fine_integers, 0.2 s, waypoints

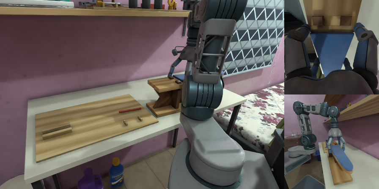R 171 -413 150, 0 0 -100, -5 -100 0, 136, tips 0 -85 158, 89 0 158, 0 70 158, -69 0 158. Base. Camera 173 399 447, 24 -86 -45, -96 -29 3
17143,-41301,14962,31360,-791,-66,13573,0,-8485,15817,8865,0,15809,0,6988,15780,-6867,0,15786,0,0,0

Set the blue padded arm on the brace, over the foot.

17104,-41258,14549,31373,-788,-51,12074,0,-5027,16125,3165,500,16009,200,1492,14679,-1465,400,14686,1,0,-1
